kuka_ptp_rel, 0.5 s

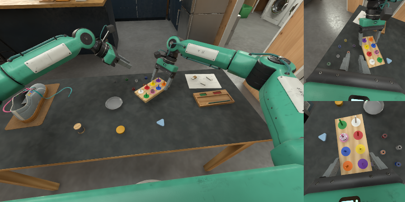R joints 85 30 -89 75 -65 84 -85, 645 -106 94, -29 39 -88, 80 61 0, 89. L joints 83 37 -76 90 103 -57 153, 685 52 201, 19 -69 -70, -97 -26 0, 27. Torso joints 564. Camera 134 -8 551, 65 -7 -76, -11 -99 0

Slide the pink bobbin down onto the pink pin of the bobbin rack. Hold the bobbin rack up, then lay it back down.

R: PTP_REL {A1 -5.23, A2 -0.10, A3 -1.37, A4 -0.62, A5 -3.09, A6 -1.95, A7 -6.94}
R: GRIP(79.5)
